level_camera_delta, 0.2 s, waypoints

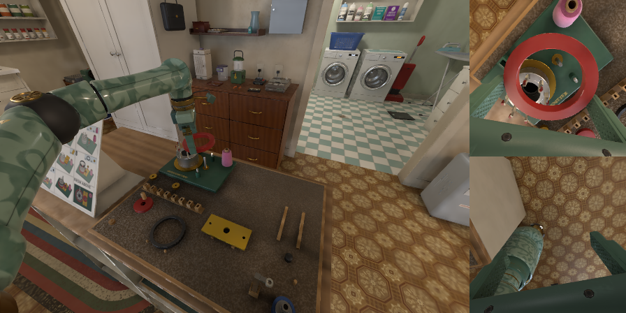R 447 237 23, -1 100 -1, 91 0 -41, 110. L -142 325 519, 8 100 1, 15 -1 -99, 109. Base. Camera 469, 0 60 80, 100 0 0

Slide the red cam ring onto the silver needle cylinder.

R501500500501500499500 L445504519501505500491 B500500500
